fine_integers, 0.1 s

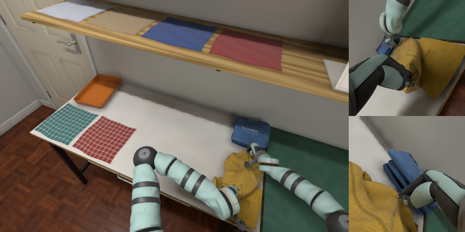R 758 -16 824, 33 9 -94, 90 26 34, 0, tips 12 32 103, 18 37 104, 3 36 104. L 426 60 907, 0 0 -100, -95 31 0, 0, tips 11 -36 104, 18 -42 106, 4 -36 103. Base. Camera 117 202 1641, 64 22 -74, 38 -92 5
75788,-1564,82405,17485,23188,4061,0,1248,3222,10342,1773,3732,10382,344,3580,10440,42569,5987,90658,18501,-25358,-11,0,1097,-3627,10381,1848,-4249,10562,380,-3584,10269,0,0,0

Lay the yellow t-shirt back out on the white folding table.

75735,-1663,82433,17489,23183,4070,22,1834,6784,8138,1337,1348,8785,487,2478,9688,42580,5981,90655,18499,-25359,-16,0,1927,-7263,7891,1438,-1465,8857,494,-2807,9679,1,0,0
